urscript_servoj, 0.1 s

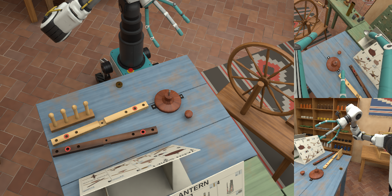R joints 87 50 -41 125 -109 90 -48, 546 -91 382, 73 33 -60, 41 -91 -1, 166, tips 0 -90 200, 78 45 200, -78 45 200. Torso joints 274. Base. Camera 1230 -629 1187, -47 30 -83, 47 88 5
servoj([1.5150, 0.8797, -0.7159, 2.1900, -1.8941, 1.5752, -0.8337])
rq_move(12)
set_thumb([0.000, -0.090, 0.200])
set_index([0.078, 0.045, 0.200])
set_middle([-0.078, 0.045, 0.200])
set_torso([0.274])
set_base([0.000, 0.000, 0.0000])

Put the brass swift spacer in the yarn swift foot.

servoj([1.4618, 0.9297, -0.7002, 2.2136, -1.8592, 1.5808, -0.7368])
rq_move(40)
set_thumb([0.000, -0.079, 0.200])
set_index([0.068, 0.040, 0.200])
set_middle([-0.068, 0.040, 0.200])
